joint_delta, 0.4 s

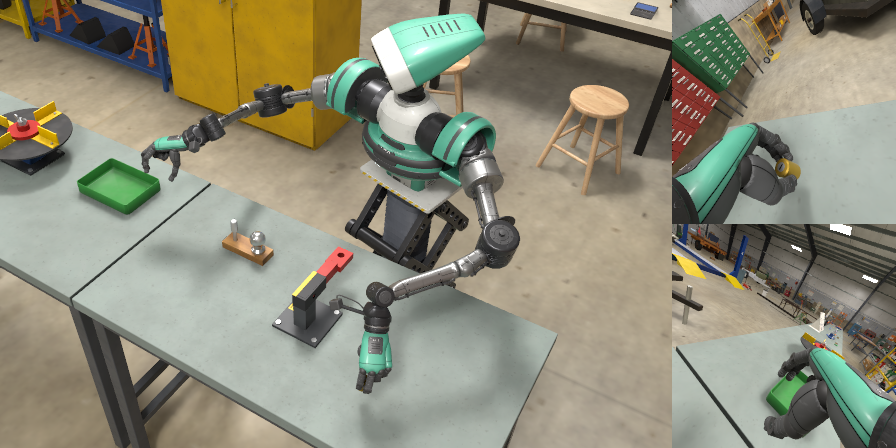R joints 43 60 -29 100 17 -81 77, 589 -460 209, 36 -15 -92, 55 -77 34, 58, tips 15 6 124, 24 77 125, 6 80 126, -10 40 66, -21 39 59. L joints 67 56 -69 82 -139 70 -103, 608 397 71, 6 -7 -100, -71 -71 0, 18, tips 15 -29 124, 23 -61 125, 6 -63 125, -10 -43 56, -22 -42 51. Torso joints 307. Base. Camera 1394 1057 1482, -53 -52 -66, -71 70 2

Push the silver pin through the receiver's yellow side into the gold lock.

R479496466621524496471477t501523498i499489498m500486497r500500500l500500499 L438621544630569338540485t502481494i499510497m500509496r500500500l500500500 B500500500
